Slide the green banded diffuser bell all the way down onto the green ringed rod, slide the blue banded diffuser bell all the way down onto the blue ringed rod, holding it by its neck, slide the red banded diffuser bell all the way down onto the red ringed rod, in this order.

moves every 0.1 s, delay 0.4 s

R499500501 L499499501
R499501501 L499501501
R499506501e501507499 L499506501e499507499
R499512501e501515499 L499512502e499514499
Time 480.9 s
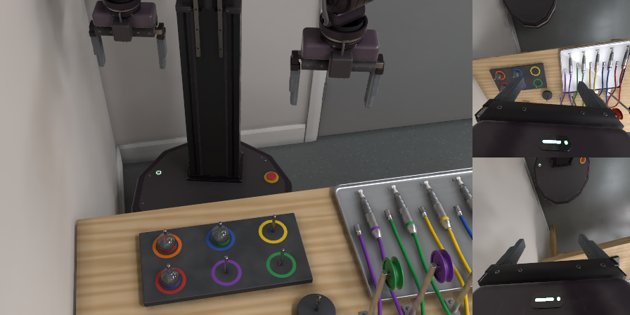C548 R450694486500600500600500494110e416658568 L540672433500600500600500494110e590575481

R500518501e501520499 L499517502e499519499
R500522501e501520499 L499521501e499521498
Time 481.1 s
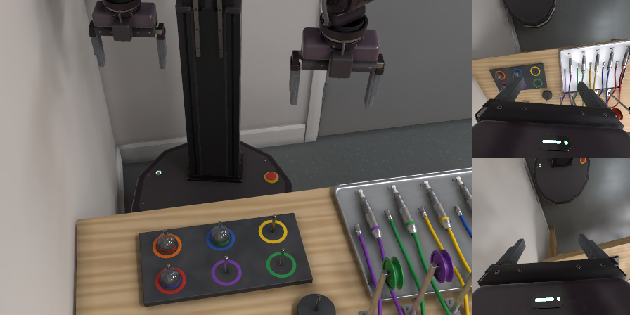C548 R450694486500600500600500494110e416658568 L540672433500600500600500494110e590575480

R499524501e501520500 L500524501e498522498
R499523501e501520500 L499523501e498521498
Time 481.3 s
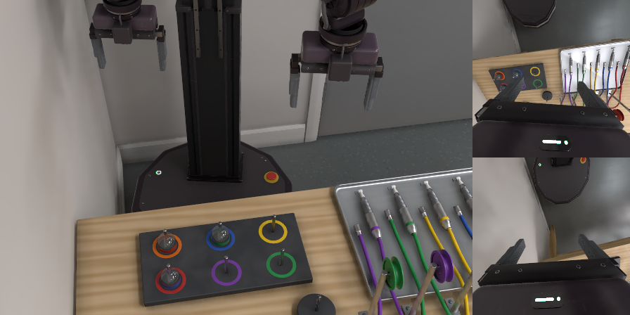C548 R450696486500600500600500494110e416659568 L540674433500600500600500494110e590576480

R499519501e501520499 L499518501e499520499
R499518502e501520499 L499517501e499519499
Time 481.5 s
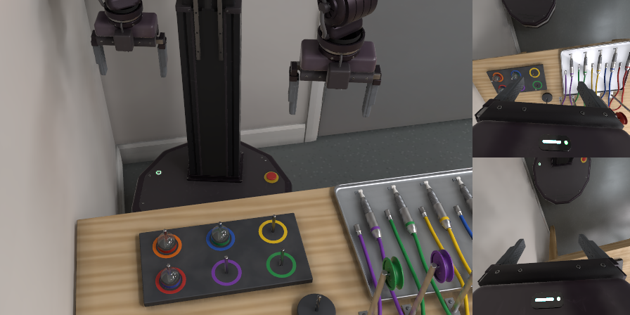C548 R451702486500600500600500494110e416665568 L540680433500600500600500494110e590583480

R500519502e501521499 L499519502e499520499
R500520501e501521499 L499519502e499520499
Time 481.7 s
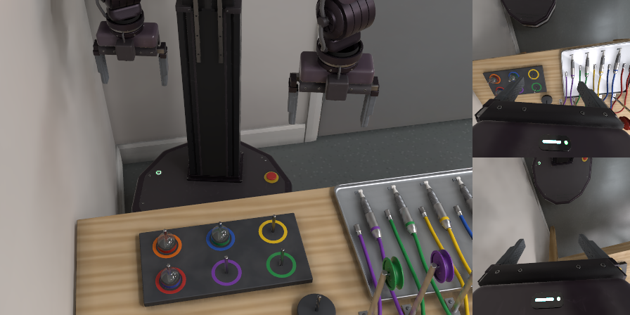C548 R450706486500600500600500494110e416667568 L540684433500600500600500494110e590585480

R499518500e502521498 L499517501e499519499
R499519501e501520499 L500519501e499520499
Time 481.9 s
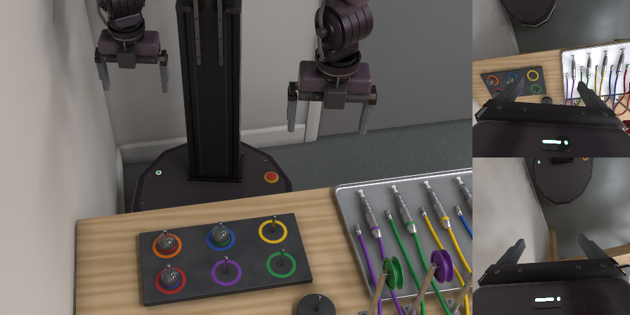C548 R450711486500600500600500494110e416672568 L540688433500600500600500494110e589589480

R499520501e501520499 L500519501e499520499
R499519501e501520499 L499518501e499519499
